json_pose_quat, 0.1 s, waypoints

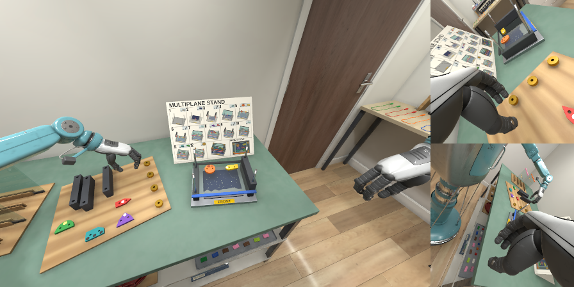R 383 -369 232, 0 0 -100, -3 100 0, 26, tips 16 26 125, 24 67 126, 6 68 126. L 524 381 109, -1 1 -100, -49 87 1, 38, tips 15 -20 124, 24 -74 125, 6 -73 125. Base. Head 4 39. Camera 152 6 557, 77 6 -63, 7 -100 0
{"right": {"position": [0.383, -0.369, 0.232], "rotation": [0.001, 0.015, -1.000, 0.000], "gripper": 0.026, "thumb": [0.016, 0.026, 0.125], "index": [0.024, 0.067, 0.126], "middle": [0.006, 0.068, 0.126]}, "left": {"position": [0.524, 0.381, 0.109], "rotation": [0.002, 0.256, -0.967, -0.005], "gripper": 0.038, "thumb": [0.015, -0.020, 0.124], "index": [0.024, -0.074, 0.125], "middle": [0.006, -0.073, 0.125]}, "base": [0.000, 0.000, 0.000], "head": [0.072, 0.688]}

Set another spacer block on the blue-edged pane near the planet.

{"right": {"position": [0.383, -0.369, 0.231], "rotation": [0.002, 0.016, -1.000, -0.001], "gripper": 0.027, "index": [0.023, 0.068, 0.125], "middle": [0.007, 0.068, 0.125]}, "left": {"position": [0.514, 0.471, 0.079], "rotation": [-0.001, 0.287, -0.958, -0.002], "thumb": [0.014, -0.019, 0.124], "middle": [0.006, -0.074, 0.125]}, "head": [0.086, 0.694]}
